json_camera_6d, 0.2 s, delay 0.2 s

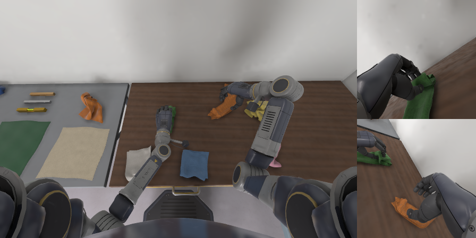R 218 -72 648, -10 43 90, -64 -71 27, 45, tips 15 17 125, 21 77 125, 4 77 125, -12 77 122, -28 79 110. L -48 -27 766, 3 -29 96, -2 96 29, 18, tips 15 -31 124, 21 -64 126, 4 -64 125, -13 -66 122, -28 -67 110. Base. Head 0 57. Camera 1471, 0 -54 -84
{"right": {"position": [0.218, -0.072, 0.648], "rotation": [-0.758, 0.550, -0.349, -0.644, -0.714, 0.275], "gripper": 0.045, "thumb": [0.015, 0.017, 0.125], "index": [0.021, 0.077, 0.125], "middle": [0.004, 0.077, 0.125], "ring": [-0.012, 0.077, 0.122], "little": [-0.028, 0.079, 0.110]}, "left": {"position": [-0.048, -0.027, 0.766], "rotation": [0.999, 0.031, -0.025, -0.022, 0.956, 0.294], "gripper": 0.018, "thumb": [0.015, -0.031, 0.124], "index": [0.021, -0.064, 0.126], "middle": [0.004, -0.064, 0.125], "ring": [-0.013, -0.066, 0.122], "little": [-0.028, -0.067, 0.110]}, "base": [0.000, 0.000, 0.000], "head": [-0.001, 1.001]}

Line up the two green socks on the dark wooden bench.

{"right": {"position": [0.218, -0.072, 0.648], "rotation": [-0.758, 0.550, -0.349, -0.644, -0.714, 0.275], "gripper": 0.045, "thumb": [0.015, 0.017, 0.125], "index": [0.021, 0.077, 0.125], "middle": [0.004, 0.077, 0.125], "ring": [-0.012, 0.076, 0.122], "little": [-0.028, 0.079, 0.110]}, "left": {"position": [-0.047, -0.026, 0.766], "rotation": [0.999, 0.030, -0.025, -0.022, 0.961, 0.275], "gripper": 0.023, "thumb": [0.015, -0.027, 0.124], "index": [0.021, -0.066, 0.125], "middle": [0.004, -0.065, 0.125], "ring": [-0.012, -0.066, 0.121], "little": [-0.028, -0.068, 0.110]}, "base": [0.000, 0.000, 0.000], "head": [-0.001, 1.001]}
